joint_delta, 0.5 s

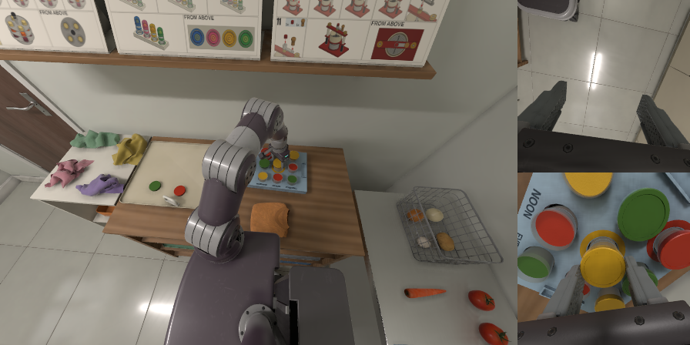R joints 111 43 36 69 -9 25 33, -120 -629 87, -11 -10 -99, 70 -71 0, 56. L joints 43 16 35 98 0 31 -43, 321 431 192, 0 0 -100, 0 100 0, 94. Torso joints 812. Base. Head -86 57. Camera -56 -71 844, 4 -54 -84, -100 -7 0

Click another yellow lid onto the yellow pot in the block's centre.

R509548476463532531462489 L500499500501500499501500 E501500
